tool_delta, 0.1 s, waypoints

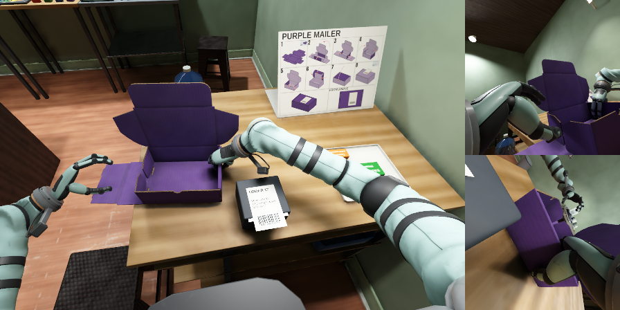R -29 542 381, -11 96 27, -99 -7 -15, 4, tips 13 29 104, 18 46 105, 3 45 105. L -314 465 295, 83 44 34, -5 67 -74, 56, tips 13 -5 104, 18 -73 105, 4 -74 105. Base. Head -10 46. Camera 1387, 1 78 62, 100 -2 0

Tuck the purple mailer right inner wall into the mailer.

R521497495500500502496t502518493i499487494m501494497 L517526488502488525501t500500500i500500500m500500500 B500500500 E499499
